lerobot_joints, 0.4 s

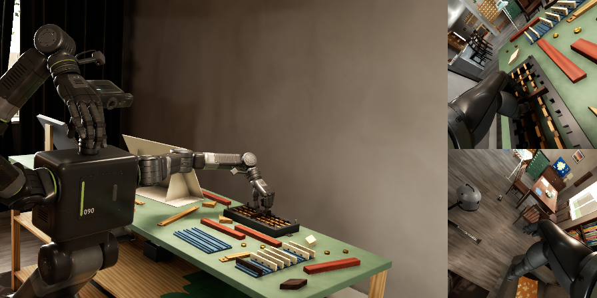R joints 136 44 -69 80 -91 115 -143, 420 -272 1363, 0 0 -100, 100 0 0, 96, tips 15 -12 123, 21 106 124, 4 106 125, -13 107 122, -28 104 102. L joints 103 120 -98 58 124 -72 -72, 123 773 915, 6 0 -100, -100 6 -6, 7, tips 15 -31 124, 15 -63 126, 6 -44 72, -9 -40 65, -22 -40 58. Torso joints 265. Base. Camera 1371 -877 1572, -66 73 -19, 73 68 7
{"right_j1.pos": 135.8, "right_j2.pos": 43.7, "right_j3.pos": -68.8, "right_j4.pos": 79.6, "right_j5.pos": -90.6, "right_j6.pos": 115.1, "right_j7.pos": -143.5, "right_grip.pos": 100, "right_thumb_x.pos": 14.9, "right_thumb_y.pos": -12.1, "right_thumb_z.pos": 123.0, "right_index_x.pos": 21.1, "right_index_y.pos": 105.7, "right_index_z.pos": 124.2, "right_middle_x.pos": 3.9, "right_middle_y.pos": 106.3, "right_middle_z.pos": 125.3, "right_ring_x.pos": -12.5, "right_ring_y.pos": 106.7, "right_ring_z.pos": 121.6, "right_little_x.pos": -28.2, "right_little_y.pos": 104.4, "right_little_z.pos": 102.2, "left_j1.pos": 102.8, "left_j2.pos": 120.0, "left_j3.pos": -97.5, "left_j4.pos": 57.8, "left_j5.pos": 124.0, "left_j6.pos": -72.3, "left_j7.pos": -72.3, "left_grip.pos": 8, "left_thumb_x.pos": 15.3, "left_thumb_y.pos": -31.0, "left_thumb_z.pos": 124.1, "left_index_x.pos": 15.2, "left_index_y.pos": -62.5, "left_index_z.pos": 125.5, "left_middle_x.pos": 6.2, "left_middle_y.pos": -43.9, "left_middle_z.pos": 72.2, "left_ring_x.pos": -9.5, "left_ring_y.pos": -40.2, "left_ring_z.pos": 64.6, "left_little_x.pos": -21.5, "left_little_y.pos": -39.9, "left_little_z.pos": 57.9, "t1.pos": 264.5, "forward.pos": 0.0, "left.pos": 0.0, "turn_left.pos": 0.0}

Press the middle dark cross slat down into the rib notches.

{"right_j1.pos": 135.8, "right_j2.pos": 43.7, "right_j3.pos": -68.8, "right_j4.pos": 79.6, "right_j5.pos": -90.6, "right_j6.pos": 115.1, "right_j7.pos": -143.5, "right_grip.pos": 100, "right_thumb_x.pos": 14.9, "right_thumb_y.pos": -12.0, "right_thumb_z.pos": 123.1, "right_index_x.pos": 21.1, "right_index_y.pos": 105.6, "right_index_z.pos": 124.3, "right_middle_x.pos": 3.9, "right_middle_y.pos": 106.3, "right_middle_z.pos": 125.3, "right_ring_x.pos": -12.6, "right_ring_y.pos": 106.7, "right_ring_z.pos": 121.6, "right_little_x.pos": -28.2, "right_little_y.pos": 104.3, "right_little_z.pos": 102.2, "left_j1.pos": 101.4, "left_j2.pos": 120.1, "left_j3.pos": -95.1, "left_j4.pos": 58.2, "left_j5.pos": 123.7, "left_j6.pos": -73.3, "left_j7.pos": -71.3, "left_grip.pos": 9, "left_thumb_x.pos": 15.3, "left_thumb_y.pos": -30.0, "left_thumb_z.pos": 124.1, "left_index_x.pos": 15.2, "left_index_y.pos": -62.7, "left_index_z.pos": 125.6, "left_middle_x.pos": 6.2, "left_middle_y.pos": -43.9, "left_middle_z.pos": 74.0, "left_ring_x.pos": -9.5, "left_ring_y.pos": -40.2, "left_ring_z.pos": 64.8, "left_little_x.pos": -21.5, "left_little_y.pos": -38.9, "left_little_z.pos": 59.1, "t1.pos": 264.5, "forward.pos": 0.0, "left.pos": 0.0, "turn_left.pos": 0.0}
